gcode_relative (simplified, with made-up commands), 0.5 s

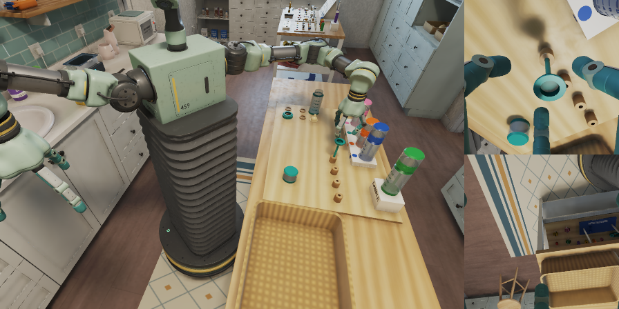R 322 -468 393, 0 0 -100, 0 100 0, 142, tips 0 -82 147, 71 41 147, -71 41 147. L 429 490 165, 0 1 -100, 81 59 1, 66, tips 0 41 147, 36 -20 147, -36 -21 147. Base. Camera 787 -364 780, -58 45 -68, 61 79 0

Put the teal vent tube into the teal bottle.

T2 G91 G1 X6.7 Y-10.9 Z-3.4 A-0.2 B0.0 C3.3 S65.7
